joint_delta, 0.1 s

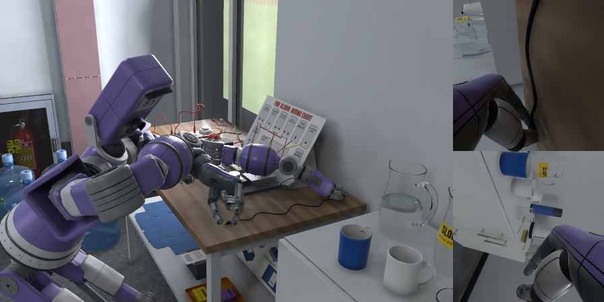R joints 160 46 -101 130 55 -115 36, 497 -257 1044, 15 -85 -50, 99 17 0, 7, tips 15 32 124, 16 62 126, 6 44 75, -10 40 66. L joints 106 38 -70 43 89 -18 -87, 822 377 810, 73 47 -50, -55 84 0, 0, tips 15 -37 124, 16 -59 125, 7 -44 69, -10 -40 60. Torso joints 269. Base. Camera 623 -1133 1552, -14 92 -36, 99 15 1

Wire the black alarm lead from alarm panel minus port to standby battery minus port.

Rt500500500i500501500m500500499r500500500 L500499500498501499498500t501490497i502512496m500500497r500499497 B500500500
